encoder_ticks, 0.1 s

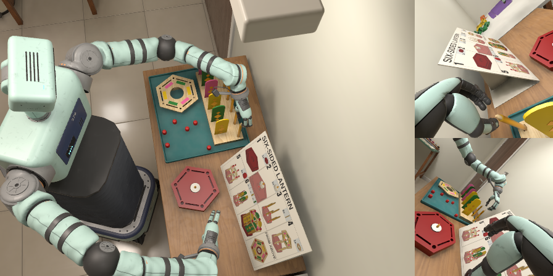R joints 101 47 -127 58 -142 -73 -87, 584 -161 200, -3 32 -95, 7 94 32, 81, tips 13 -10 103, 18 89 104, 3 90 105. L joints 55 50 -31 74 100 -79 -1, 610 258 176, 0 0 -100, -71 71 0, 23, tips 13 -21 104, 20 -57 105, 6 -57 105. Torso joints 269. Base. Camera 601 -368 1439, -7 38 -92, 97 23 2
3192,2582,598,2702,438,1220,1059,81,13,-10,103,18,89,104,3,90,105,2671,2617,1694,2895,3188,1145,2031,23,13,-21,104,20,-57,105,6,-57,105,269,0,0,2048

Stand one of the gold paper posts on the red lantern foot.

3192,2582,598,2702,438,1220,1059,81,13,-10,103,18,89,104,3,90,105,2668,2614,1694,2892,3185,1149,2026,24,13,-21,104,20,-58,105,6,-57,105,269,0,0,2048
